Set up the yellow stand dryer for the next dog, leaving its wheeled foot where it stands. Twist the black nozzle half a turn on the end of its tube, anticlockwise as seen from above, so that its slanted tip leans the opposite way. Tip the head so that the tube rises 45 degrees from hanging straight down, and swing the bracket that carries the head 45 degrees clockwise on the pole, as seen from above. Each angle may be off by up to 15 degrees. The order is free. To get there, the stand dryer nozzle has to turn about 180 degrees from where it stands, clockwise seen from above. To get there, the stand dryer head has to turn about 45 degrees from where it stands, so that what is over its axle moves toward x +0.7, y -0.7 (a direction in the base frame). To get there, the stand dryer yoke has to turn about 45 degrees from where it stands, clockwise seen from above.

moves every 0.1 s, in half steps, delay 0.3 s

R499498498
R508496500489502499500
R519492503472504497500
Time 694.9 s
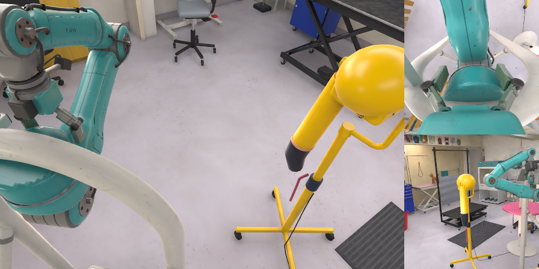C547 R428609351500600499598500480096

R534486509453504497500
R547480518437504497500
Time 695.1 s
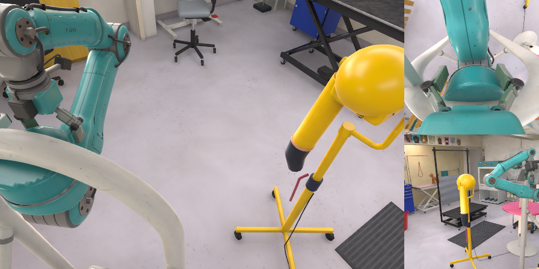C547 R428609351500600496598499479096

R561480531429504499500
R568482541428502502500
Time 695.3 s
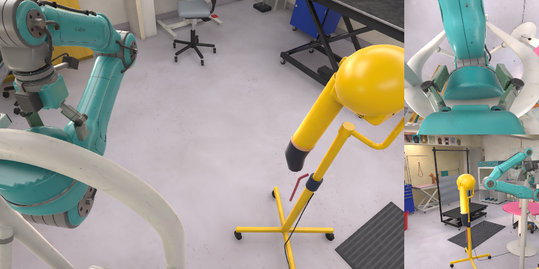C547 R432607352501598479597494478096

R577490551429500508500
R583502558433498513500
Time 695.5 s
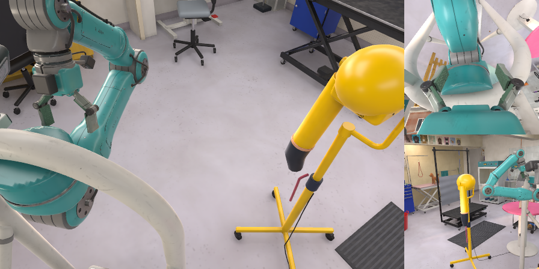C547 R438605356501588453597488479096

R590512562435498519500
R595518563434498523500
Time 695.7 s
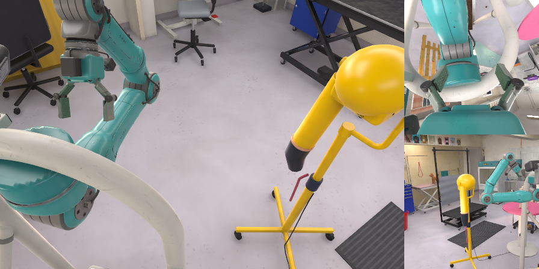C547 R447604361498572431597486482096

R598524562433498527500
R597528558434500531500
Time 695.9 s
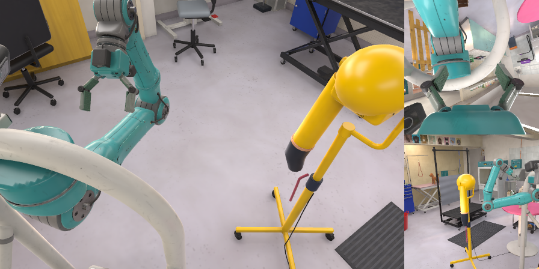C547 R457605369494552415598489486096

R597530556435502533500
R596534554435504535500
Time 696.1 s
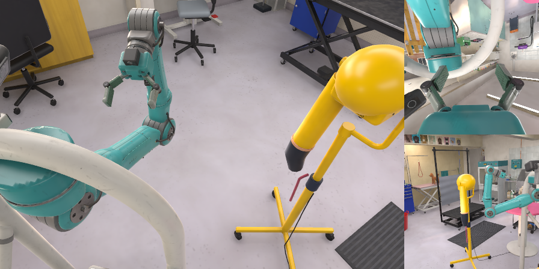C547 R468608376490528405599496488096

R596540552436504537500
R596544552436504539500
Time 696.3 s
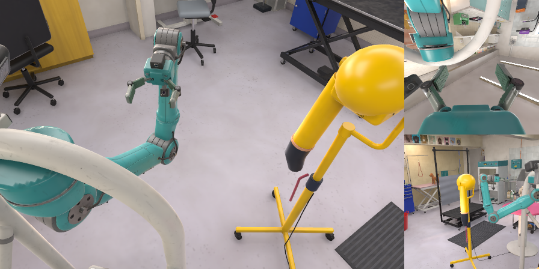C547 R479612382486501401599506486096

R598548553438506538500
R599552555438506538500
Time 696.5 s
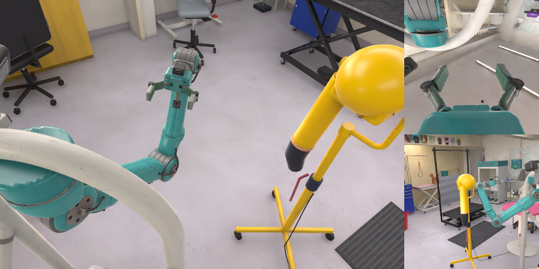C547 R490617388486475404597516481096

R599556555438506538500
R596560554440506538500
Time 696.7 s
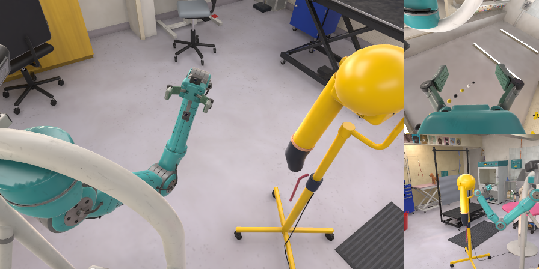C547 R501622394489451413593525474096

R596564554440506538500
R594566554442504537500
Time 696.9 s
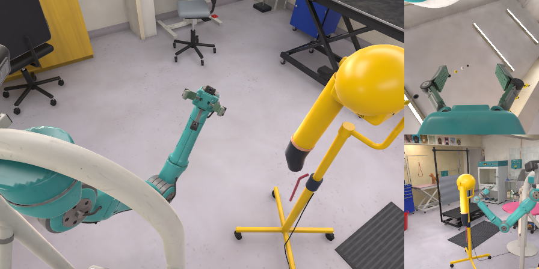C547 R512629400496431428588532465096

R592570555444504537500
R590572554446504536500
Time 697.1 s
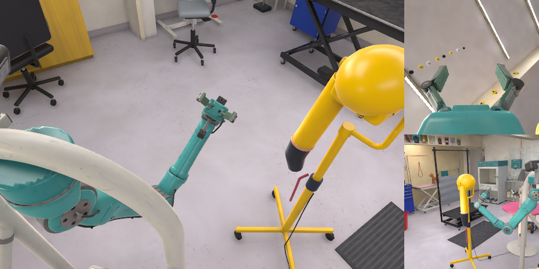C547 R523637406505417445582535455096

R588576552445504534500
R586578553447502534500
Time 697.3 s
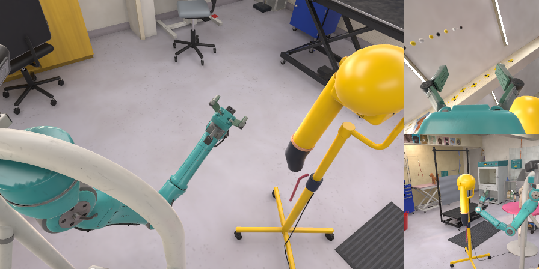C547 R533645412516408463576535446096

R585582551448502536500
R583584551448502536500
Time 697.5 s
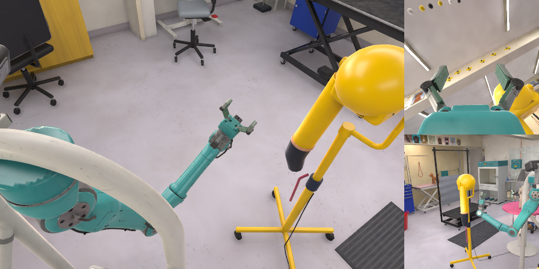C547 R543655418528406482571533437096

R583588549449502533500
R580588546449502533500
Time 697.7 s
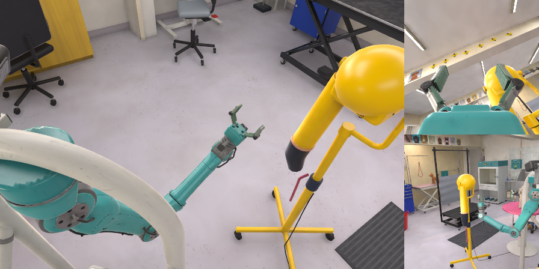C547 R553664423540408499566529431096

R577592545450502535500
R574594541450502535500
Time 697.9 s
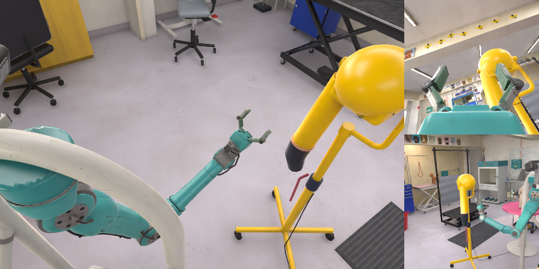C547 R562675429551416516562523425096

R573598538448500536500
R572602534448500538500
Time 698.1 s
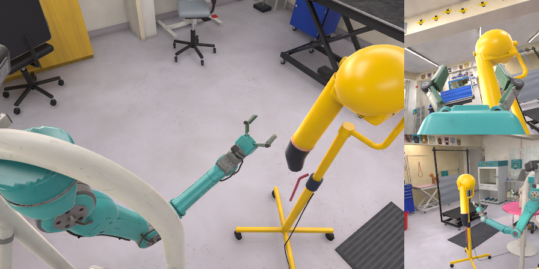C547 R571686433562427530558517420096

R567604531448500538500
R563606524447502540500
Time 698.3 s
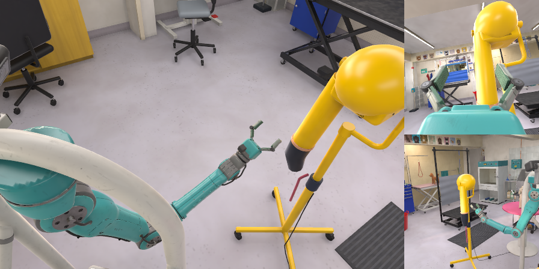C547 R579698437571443542556509418096

R561610516444502543500
R553614512442500545500
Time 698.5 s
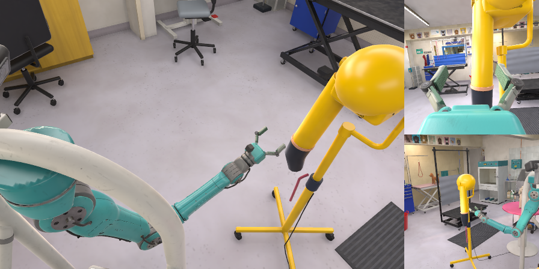C547 R586711440577462551555501417096

R544610502445500547500
R529596494450500543500
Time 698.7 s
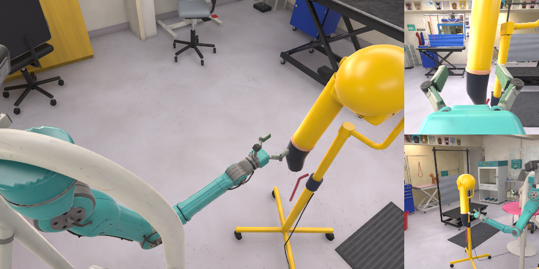C547 R593724442582486556555492417096

R518576489458500537500
R509552487470502527500
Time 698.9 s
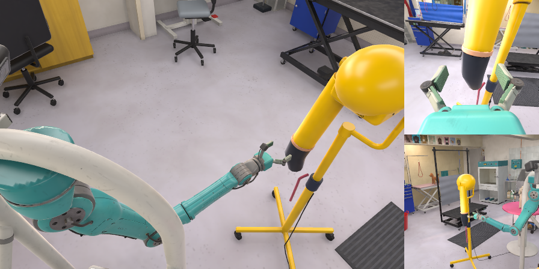C547 R598737443582512556557484419096

R503528489482502518500
R500514494490500509500
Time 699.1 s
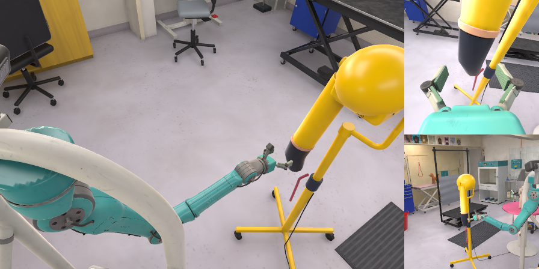C547 R600746441579532552560480422096

hold
hold
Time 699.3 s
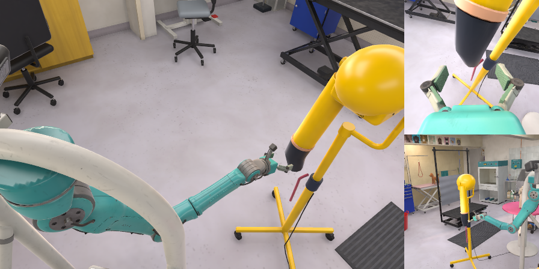C547 R600750440577541549561478423096

hold
hold
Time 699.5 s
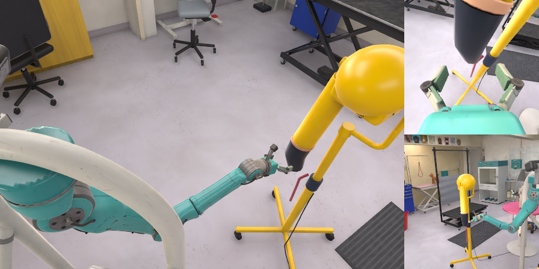C547 R601751440576543549561478424096

hold
R498494499
R497494497
hold
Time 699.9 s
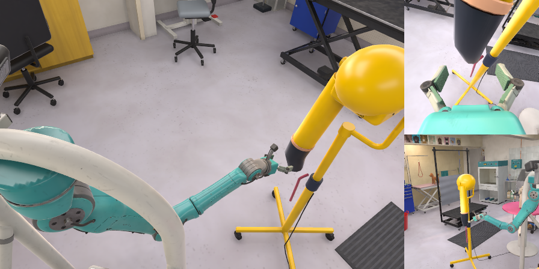C547 R601751440576543548561478424096

hold
R521512515
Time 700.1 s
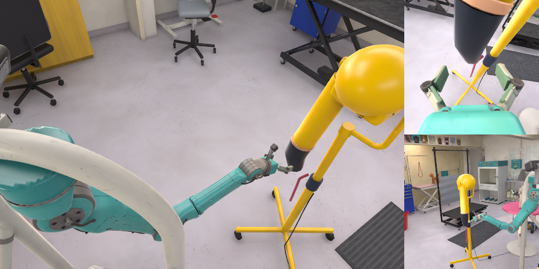C547 R601751440576543549561478424096

R546528529501502498500
R558536538503502497500
